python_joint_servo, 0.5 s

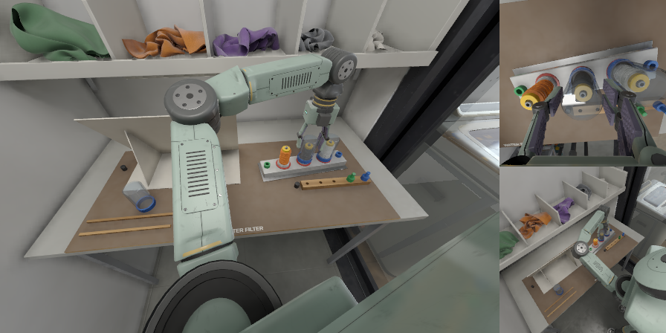R joints 4 112 87 88 68 94 -69, 567 -418 929, 0 0 -100, -41 -91 0, 62. Torso joints 578. Base. Head -24 47. Camera 229 -33 1307, 62 -28 -73, -41 -91 0
arm.servo_j([0.071, 1.963, 1.511, 1.530, 1.180, 1.642, -1.204])
arm.gripper.move(0.062)
torso.move(0.578)
base.move(0.000, 0.000, 0.000)
head.move(-0.421, 0.821)

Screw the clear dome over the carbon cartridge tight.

arm.servo_j([0.071, 1.975, 1.524, 1.530, 1.169, 1.631, -1.929])
arm.gripper.move(0.048)
